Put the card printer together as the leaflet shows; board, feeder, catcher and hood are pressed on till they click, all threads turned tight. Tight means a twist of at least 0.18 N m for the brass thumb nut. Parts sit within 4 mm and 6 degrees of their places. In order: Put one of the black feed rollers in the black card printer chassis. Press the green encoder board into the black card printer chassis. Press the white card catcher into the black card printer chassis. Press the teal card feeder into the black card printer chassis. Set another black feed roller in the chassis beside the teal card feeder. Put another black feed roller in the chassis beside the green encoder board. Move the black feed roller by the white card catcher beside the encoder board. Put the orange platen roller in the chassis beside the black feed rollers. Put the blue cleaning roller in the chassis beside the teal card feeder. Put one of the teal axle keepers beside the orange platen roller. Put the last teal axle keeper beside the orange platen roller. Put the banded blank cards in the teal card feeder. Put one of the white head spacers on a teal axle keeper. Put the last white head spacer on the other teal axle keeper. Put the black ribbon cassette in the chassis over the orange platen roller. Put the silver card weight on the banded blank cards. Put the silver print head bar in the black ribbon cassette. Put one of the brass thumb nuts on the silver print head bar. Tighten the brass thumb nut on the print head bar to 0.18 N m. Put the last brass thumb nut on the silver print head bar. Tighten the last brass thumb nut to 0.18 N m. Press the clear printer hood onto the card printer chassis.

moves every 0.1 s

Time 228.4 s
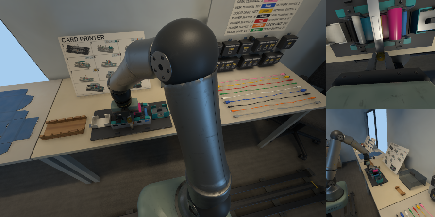C551 R458644349500600500600500506023e508528298 E489550

R500499500500553500500
R500499500500554500500
R500499500500555500500
R500499500500551500500
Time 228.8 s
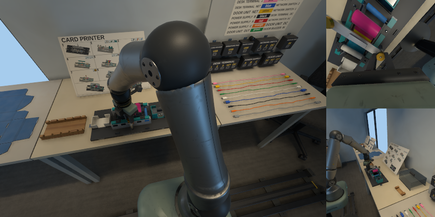C551 R458644349500600500573500432024e505528295 E489550

R500500500500484500500
hold
hold
hold
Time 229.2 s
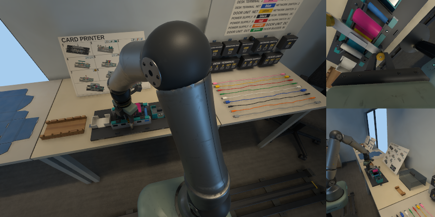C551 R458643348500600500582500442024e506528296 E489550

hold
R500500500500511500500
R500500500500523500500
R500500500500528500500
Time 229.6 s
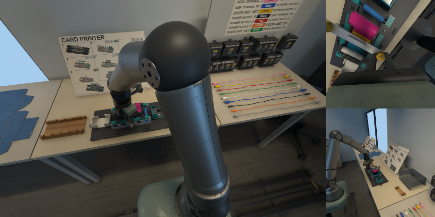C551 R458643348500600500572500431024e505528295 E489550

R500500500500498500500
hold
hold
hold
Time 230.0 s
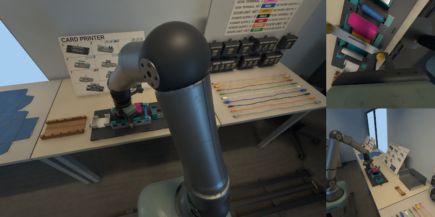C551 R458643348500600500574500432024e505528296 E489550

hold
R500500500500500500510
hold
hold
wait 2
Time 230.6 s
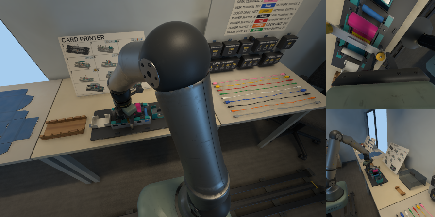C551 R458643348500600500574500432034e505528296 E489550

R500493500
R501484501
R508479514501497499500
R518479532503493497540
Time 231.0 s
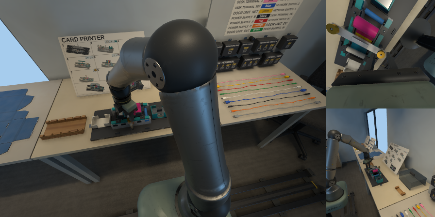C551 R460638351500600501575500434034e507527294 E489550

R526486547504490497540
R531493554505488496540
R533498558505487496517
R532498558506487496500
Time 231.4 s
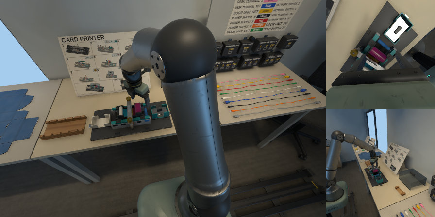C551 R470633371504600507584500446087e509529302 E489550

R532498559506487497500
R532498559506487497500
R532498559507487497500
R531498558507487498500
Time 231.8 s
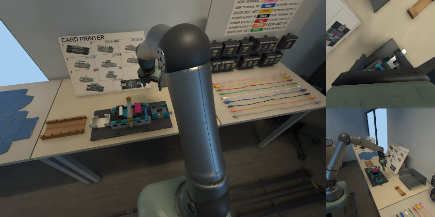C551 R486632401507598518594500466087e511535314 E489550

R531498558507487498500
R531498558507487498500
R530497559507487499500
R531497559507487500500
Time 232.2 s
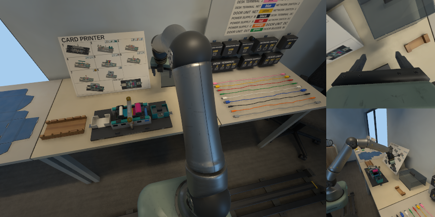C551 R500631427504596528599500486087e517544327 E489550

R530498558507487500500
R529498558508488500500
R528497557508488500500
R526497553507488500500
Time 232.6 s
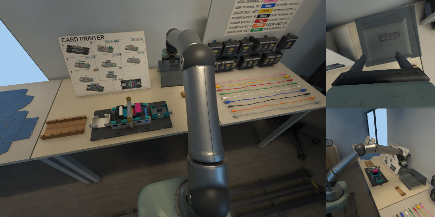C551 R513630453498592538600500505087e526558342 E489550

R520498540505491501500
R512500526504495501500
R505499513503497501500
R501500505501499500500
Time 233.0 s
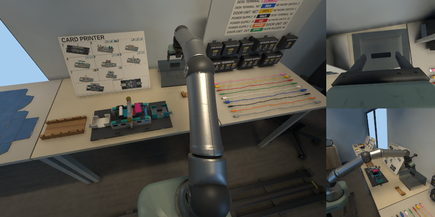C551 R519630465493590543599500515087e531571350 E489550

hold
hold
hold
hold
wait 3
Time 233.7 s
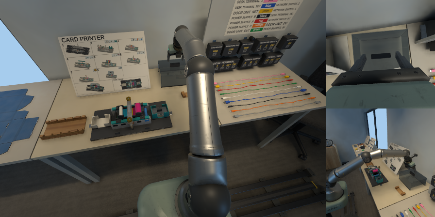C551 R519630465494590543599500515087e531571350 E489550

R500506500
R500512500
R500518500
R500521500
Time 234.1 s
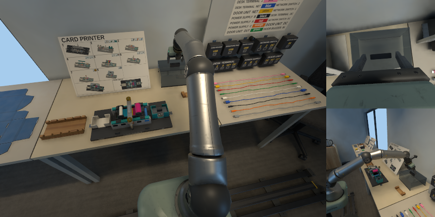C551 R519634465494590543599500515087e531572351 E489550

R501519500
R501514500
R500507499
R500502500500500500460
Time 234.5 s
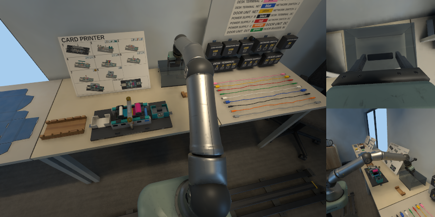C551 R519641465494590543599500515087e531573351 E489550

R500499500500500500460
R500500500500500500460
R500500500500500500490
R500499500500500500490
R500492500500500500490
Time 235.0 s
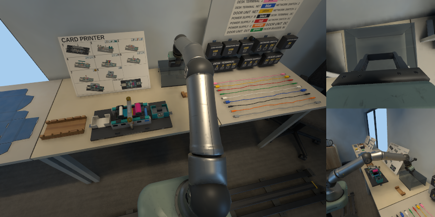C551 R519640465494590543599500515070e531573351 E489550

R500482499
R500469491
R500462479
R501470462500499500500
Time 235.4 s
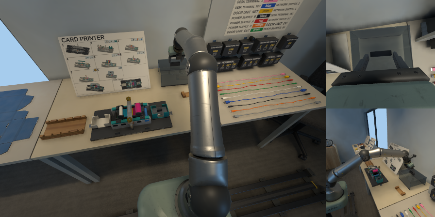C551 R520629461494590544599500515070e531564346 E489550

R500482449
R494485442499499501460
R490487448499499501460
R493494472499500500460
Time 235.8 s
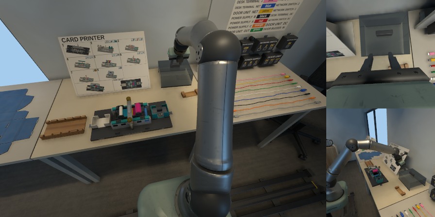C551 R518622440492590544599500517045e533541327 E489550

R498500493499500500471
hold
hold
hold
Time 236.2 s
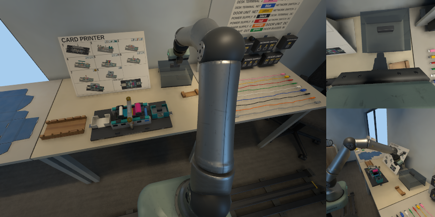C551 R517621436492590543599500517000e533540325 E489550

R501502507500500500540
R501505516500500500540
R502510530500501500540
R503513542500502500540
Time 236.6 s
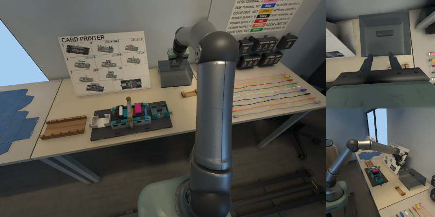C551 R518623443493590543599500516047e532546332 E489550

R504515547500501500540
R504514545500501500500
R503510534
R501507521
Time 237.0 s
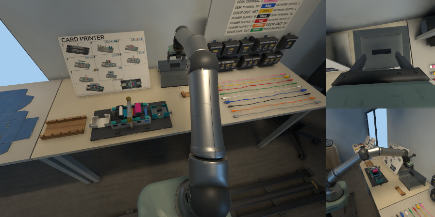C551 R519629462493590542599501514087e531566347 E489550

R501502509
hold
hold
hold
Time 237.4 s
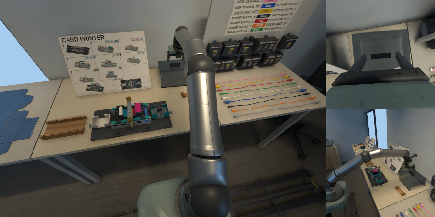C551 R519630464493590543599501514087e531569349 E489550

R500506500500501499500
R500512500
R500517501
R501520501
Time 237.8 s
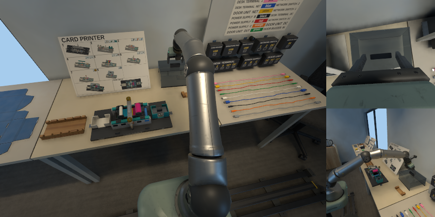C551 R519634464495590543599500513087e530570350 E489550

R500518500
R500513500
R500507500
R500503500501500500460
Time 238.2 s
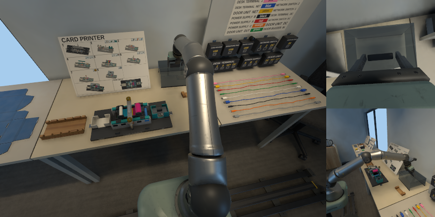C551 R520640464495590543599500513087e530572350 E489550

R500500499501500500460
R500499500500500500460
R500499501500500500490
R500498500500500500490
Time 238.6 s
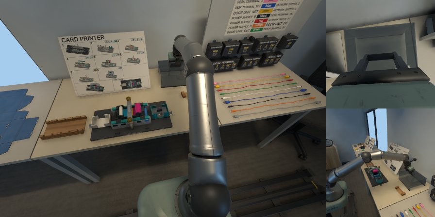C551 R520641464495590543599500513070e530571350 E489550

R500491499500500500490
R500482498
R500470491
R500462480
